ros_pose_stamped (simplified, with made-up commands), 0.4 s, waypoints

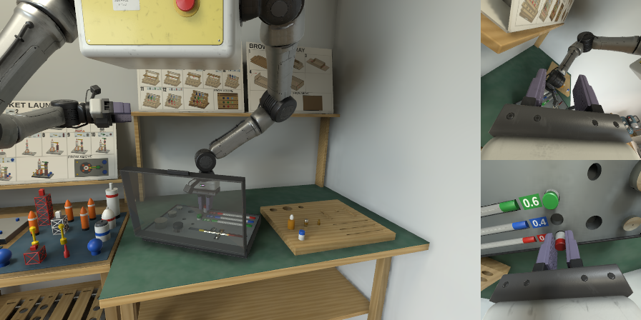R 274 -14 57, 0 0 -100, 18 98 0, 17. L 255 250 391, 47 -88 0, -76 -41 50, 47. Base. Camera -562 -199 422, 97 7 -22, 7 -100 2
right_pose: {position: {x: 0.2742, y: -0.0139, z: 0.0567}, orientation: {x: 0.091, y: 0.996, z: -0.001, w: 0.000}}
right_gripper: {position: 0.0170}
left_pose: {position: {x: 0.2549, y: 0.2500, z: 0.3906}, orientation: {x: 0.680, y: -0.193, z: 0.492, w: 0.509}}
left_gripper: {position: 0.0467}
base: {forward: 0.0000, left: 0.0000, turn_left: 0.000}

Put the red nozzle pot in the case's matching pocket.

right_pose: {position: {x: 0.2736, y: -0.0138, z: 0.0450}, orientation: {x: 0.091, y: 0.996, z: 0.003, w: 0.002}}
right_gripper: {position: 0.0320}
left_pose: {position: {x: 0.2549, y: 0.2498, z: 0.3907}, orientation: {x: 0.680, y: -0.193, z: 0.492, w: 0.509}}
base: {forward: 0.0001, left: -0.0001, turn_left: 0.000}
